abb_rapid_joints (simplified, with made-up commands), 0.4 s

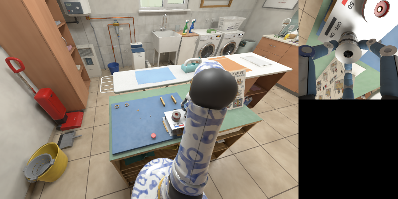R joints 22 17 -14 103 3 61 -43, 415 -241 149, -2 -1 -100, 99 11 -2, 45, tips 0 -31 146, 27 15 146, -26 15 146. Torso joints 506. Base. Camera 20 130 685, 71 -18 -68, -25 -97 0
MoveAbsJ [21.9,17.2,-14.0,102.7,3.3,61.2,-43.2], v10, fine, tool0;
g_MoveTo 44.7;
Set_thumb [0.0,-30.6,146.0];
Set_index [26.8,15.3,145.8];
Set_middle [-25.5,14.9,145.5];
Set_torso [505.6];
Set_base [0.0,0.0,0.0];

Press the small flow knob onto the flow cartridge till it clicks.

MoveAbsJ [21.9,17.5,-14.0,103.0,3.4,60.7,-43.2], v10, fine, tool0;
g_MoveTo 30.1;
Set_thumb [0.0,-16.4,141.1];
Set_index [9.3,4.3,138.8];
Set_middle [-8.4,4.9,138.0];
Set_base [0.1,0.0,0.0];
